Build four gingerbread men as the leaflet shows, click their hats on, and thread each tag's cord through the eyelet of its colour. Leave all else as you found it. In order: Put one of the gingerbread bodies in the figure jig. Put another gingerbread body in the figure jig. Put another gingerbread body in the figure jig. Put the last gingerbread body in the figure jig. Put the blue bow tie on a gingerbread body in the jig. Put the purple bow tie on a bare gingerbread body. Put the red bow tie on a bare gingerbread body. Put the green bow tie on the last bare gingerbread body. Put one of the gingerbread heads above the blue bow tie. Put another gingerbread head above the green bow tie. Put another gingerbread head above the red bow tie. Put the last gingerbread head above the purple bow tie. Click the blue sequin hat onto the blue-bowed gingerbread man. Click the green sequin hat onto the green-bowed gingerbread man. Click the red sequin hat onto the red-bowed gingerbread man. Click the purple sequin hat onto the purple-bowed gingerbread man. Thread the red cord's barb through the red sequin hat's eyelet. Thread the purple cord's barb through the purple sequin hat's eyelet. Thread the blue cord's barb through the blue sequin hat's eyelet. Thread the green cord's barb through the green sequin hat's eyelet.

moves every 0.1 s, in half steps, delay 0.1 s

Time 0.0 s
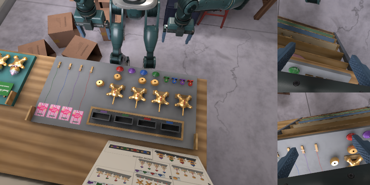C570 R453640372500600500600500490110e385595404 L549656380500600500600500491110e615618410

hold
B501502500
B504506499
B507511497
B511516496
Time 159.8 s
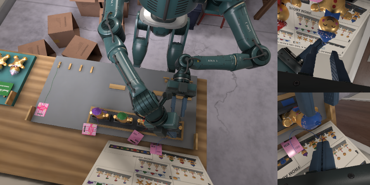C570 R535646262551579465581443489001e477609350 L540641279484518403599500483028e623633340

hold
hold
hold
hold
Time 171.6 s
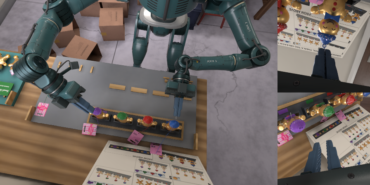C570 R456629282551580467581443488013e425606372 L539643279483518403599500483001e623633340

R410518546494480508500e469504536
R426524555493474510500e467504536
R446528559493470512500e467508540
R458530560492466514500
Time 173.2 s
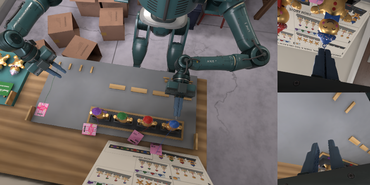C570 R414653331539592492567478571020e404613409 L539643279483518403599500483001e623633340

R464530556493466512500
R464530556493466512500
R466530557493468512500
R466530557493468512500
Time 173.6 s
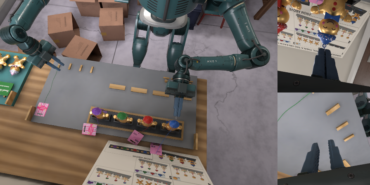C570 R406660344532595495547489587020e402613421 L539643279483518403599500483001e623633340

R465528555492468514500
R467528551493470512500
R472532544493472510500
R483538528497482507500
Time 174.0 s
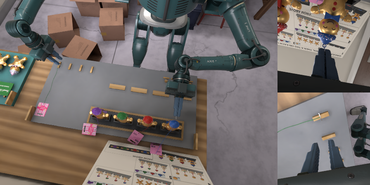C570 R399667357523597496525498597020e402611432 L539643279483517403599500483001e623633340

R493538512
R497522503
R499506502500500500500
hold
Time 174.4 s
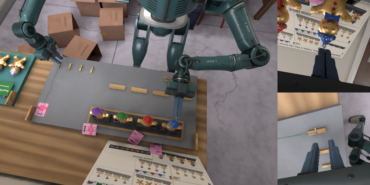C570 R396674361520598497518500598020e402611435 L539643279484518403599500483001e623633340

hold
R497510492500498500493
R494520484
R495522487500498500500
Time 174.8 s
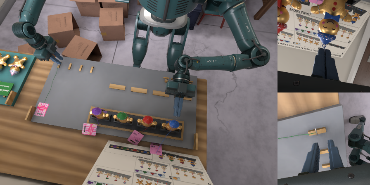C570 R396674360520598497517500599014e402611434 L539643279484517403599500483001e623633340

R499520493
R499516497
R498514499
R500510500
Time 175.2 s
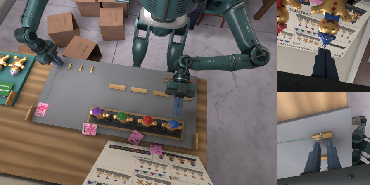C570 R396679358520598497516500599013e402612432 L539643279484518403599500483001e623633340

hold
hold
R500500500500500500487
hold
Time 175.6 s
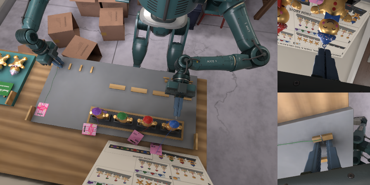C570 R396680358520598497516500599013e402612431 L539643279484518403599500483001e623633340

hold
hold
R500496500
R500482500
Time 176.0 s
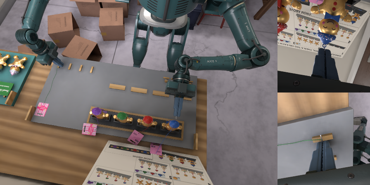C570 R395680358520598497516500599001e402612431 L539643279484518403599500483001e623633340

R500470500
R500466500
R500470500
R500482500
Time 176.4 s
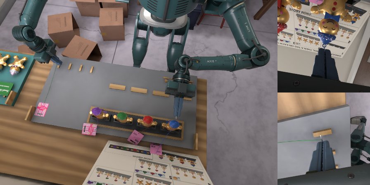C570 R396674358520598497516500599001e402611432 L539643279484518403599500483001e623633340

hold
hold
hold
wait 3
R497486488499508497500 L502498514
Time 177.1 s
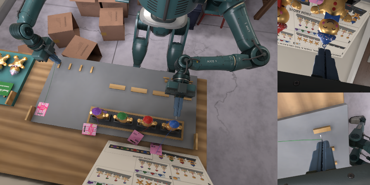C570 R396672358520598497516500599001e402611432 L539643279484518403599500483001e623633340

R494470473495518496500 L505496528
R493458462493524495500 L505498533
R492448455494530493500 L506500531
R490442448492534492500e498496471 L505508524507498499500
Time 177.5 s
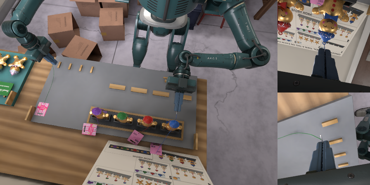C570 R394665352523597490530502595001e402612430 L540642285483518403599500483001e624634341

R490440448492534492500e497492472 L502520514514500498500
R488440447492534492500 L500532504519500497500
R489442445492534492500 L500542496524500495500
R489442445492534494500 L498540486526500496500e493492495
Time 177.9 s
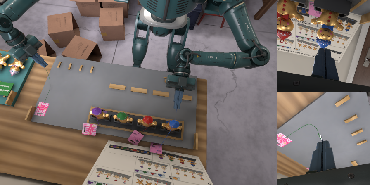C570 R392652340524595479554505584001e402611423 L541647288484529406599500484001e625634342

R489442445490536493500 L496536479526500496500
R492442444491536492500 L496530479521500496500
R495446443492534492500 L496522483514500498514
R501448439492534492500 L498510490507500499500
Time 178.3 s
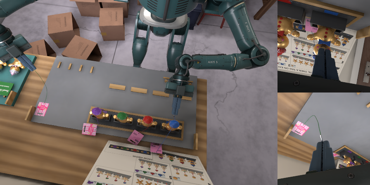C570 R389639328522591466575506566001e403609415 L540655283485545412599500484001e623633340

R505450434492534494500
R508454432492534494500
R512458429491536492500
R514460428491536492500
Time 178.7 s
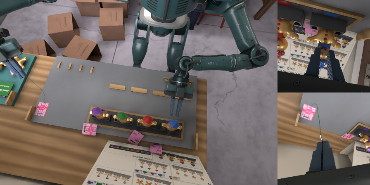C570 R391628313517588456590505544001e405607404 L540656283486547413599500484015e622633340

R515460426492534492500 L501498503
R515460426492534494500 L501486518495500502500
R515460426492534494500 L494472534488500501513
R517460427491534492500e534470447 L463466539486500502500e466504487
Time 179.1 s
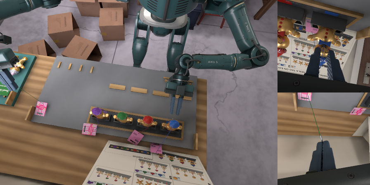C570 R394618294508584446599501515001e412602389 L540652287485543411599500484016e622633340

R523462427491534492500 L429468532483500504500e431502474
R540466428492532492500 L407472522484500502500
R563470432494528493500 L400478515486500502500
R583478445494518493500 L396482513486500502500e393506486
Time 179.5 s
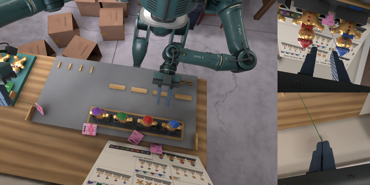C570 R401612280500581441600495493001e419597381 L524647292485533407599500484028e610634336

R595490463496508494500 L398482514486500502500e395498491
R598500475498502495500 L398480514486500502500e398496499
R603504480498500495500 L399482510488500501500e401496507
R607504481498498495500 L407484503488502501500e412494511
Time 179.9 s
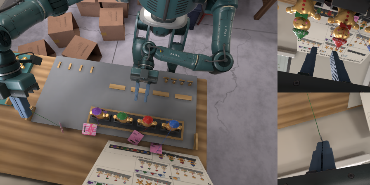C570 R422610272500579439599491487001e424597374 L501643295485523404599500484028e586635334

R607504481500496496500 L421488491490502502500e426492513
R607504481501496494500 L450494474
R607504481501498494500 L479502464
R606502483500498496500 L496504474
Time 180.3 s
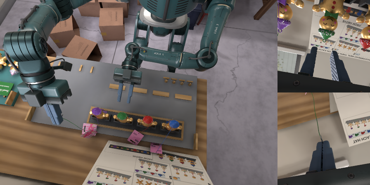C570 R445610267504579439598487489001e429597369 L487641291484518403599500484028e570633337

R606504483500496496500e541494472
R606510483501496494500e543494473 L501500498
R600518485503498493500 L500500500498500499500
R586546494511498494500
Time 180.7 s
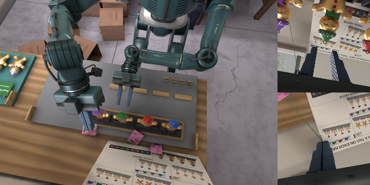C570 R469612263508579439598483491001e438596363 L486641289484518403599500484028e570633337

R566576505520498494500
R537594514527500492500
R515602520531500494500
R506592522528498495500
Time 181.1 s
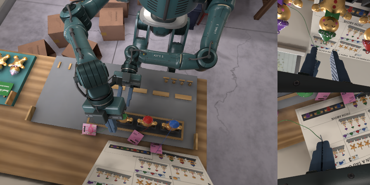C570 R481629265513588453597480488001e446601358 L486641289484517403599500484028e570633337

R504578521524498495500
R503556523519500497500e503514497
R503536523516500498500
R502516516509500500500
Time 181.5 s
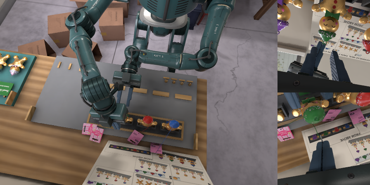C570 R482645270516594469597479485001e448608356 L486641289484517403599500484028e570633337

hold
hold
hold
hold
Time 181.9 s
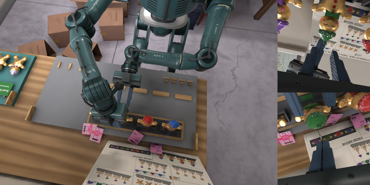C570 R482646271516594471597479484001e448608356 L486641289484517403599500484028e570633337

hold
hold
hold
hold
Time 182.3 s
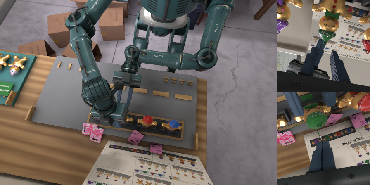C570 R482646271516594471597479484001e448608356 L486641289484517403599500484028e570633337

hold
hold
hold
R502502505 L499502493500500500487
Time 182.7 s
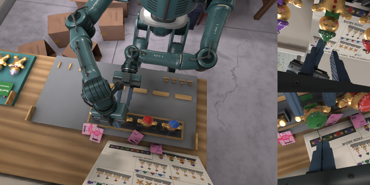C570 R482646271516594471597479484001e448608356 L486641289484517403599500484028e570633337

R504502511503502499500 L498506484
R505504513 L497508481
R505502513 L498506484
R501502512502500501500 L498504486
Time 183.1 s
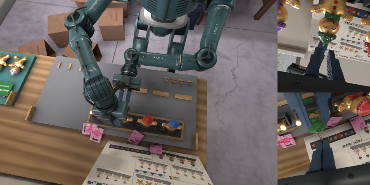C570 R483647273516595472596479483001e447609357 L486643286484517403599500484015e569633337

R500500509 L498504486
R502500510 L499504488
R502500510 L500502489
R500500509 L498500490
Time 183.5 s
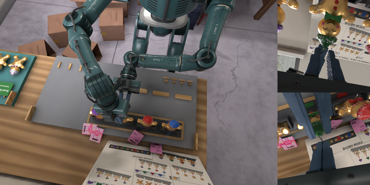C570 R483647276516595473596479483001e445609358 L486643283484517403599500484015e569634338

R502500510 L499500493
R501500512 L500498496
R501500512
hold
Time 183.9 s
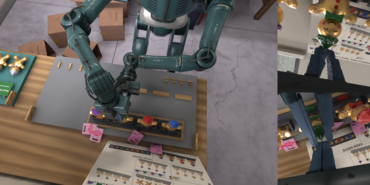C570 R484647278515595473596479483001e443609359 L485643282484517403599500484015e569633338

hold
hold
hold
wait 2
L499500502
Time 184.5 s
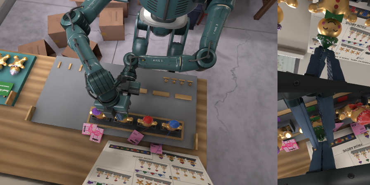C570 R484647278516595473596479483001e442610359 L485643282484517403599500484015e569633338

L500500504500500500485
hold
hold
L500502500
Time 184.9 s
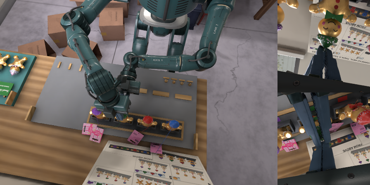C570 R484647278516595473596479483001e442610359 L485643282484517403599500484002e569633338

hold
hold
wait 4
R500498500500500500513
hold
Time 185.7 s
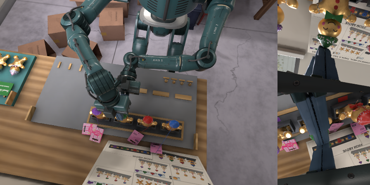C570 R484647278515595473596480483000e442610359 L485643282484517403599500484000e569634338

hold
hold
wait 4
L499498502
R499490493 L500498504e501494498
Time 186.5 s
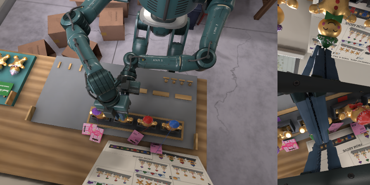C570 R484647278515595473596480483013e442610359 L485643282484517403599500484001e569634338

R498478486 L500500509e503492497
R501464487 L502500510e503498499
R499454493500500500527 L501500512
R488440501 L501500512
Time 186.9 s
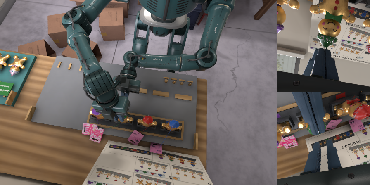C570 R484641276516595473596480483013e446605357 L486643284484517403599500484001e569633337

R474432508 L503500512
R446446518 L503498512
R421470524 L502496514
R408486530e440496537
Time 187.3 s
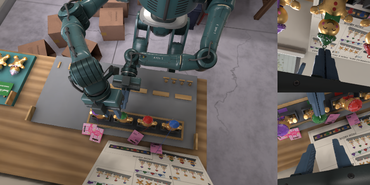C570 R475628279515595473596480483040e440601361 L486643287484517403599500484001e570634337

R408490530
R408490530 L500500500
R408490530500500500500
R415492528
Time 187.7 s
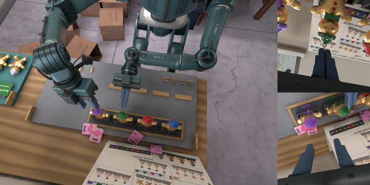C570 R455626286516595473596479483040e428601370 L486643288484517403599500484001e570634337

R426492524
R442494518
R457496514
R477498507
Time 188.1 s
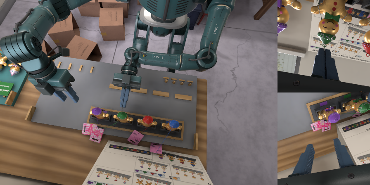C570 R441624290516595473596479483040e423602374 L486643288484517403599500484001e570634337

hold
hold
hold
L502498514
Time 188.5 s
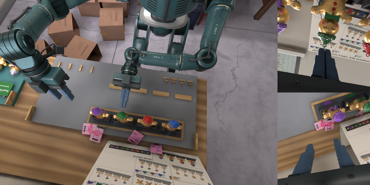C570 R438624291516595473596479483040e422602375 L486643288484517403599500484001e570634337

L505496528
L506498531
L504500530503500499500
L503510523509500500500e500500500
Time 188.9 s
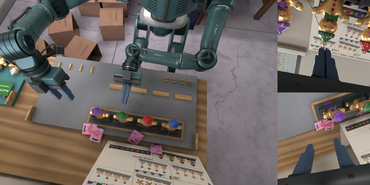C570 R438624291516595473596479483040e423602375 L487642293484517403599500484001e570635338

L502522514513500499500
L502532501519500497500
L499540493524500495500
L498540486526500496500
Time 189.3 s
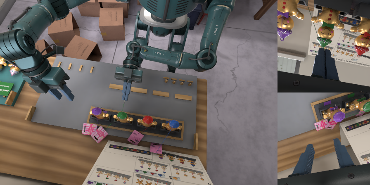C570 R438624291516595473596479483040e423602375 L488648296484529406599500483001e570636338

L496536479524500495500
L496528479521500498500
L498522484516500498514
L500512491
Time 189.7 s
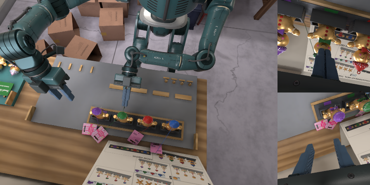C570 R438624291516595473596479483040e423602375 L487654292485544411599500484001e570637339

hold
hold
L501498503
L502486514496500500500e503494497
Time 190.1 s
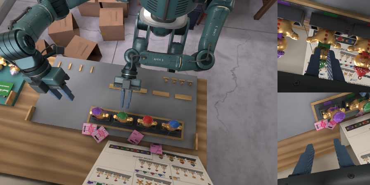C570 R438624291516595473596479483040e423602375 L487656291485547413599500483015e569638339

L506472531493500501525e504490495
L508458547491500500500e504490495
L508450556493500501500e497488497
L508446556495498502500e493484497
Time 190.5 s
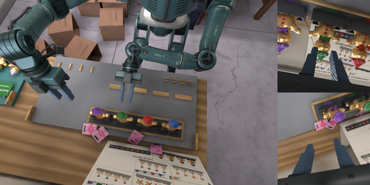C570 R438624291516595473596479483040e422601375 L488650297485543411599500483030e570636338

L509448550
L505460539
L503472528
L502484514
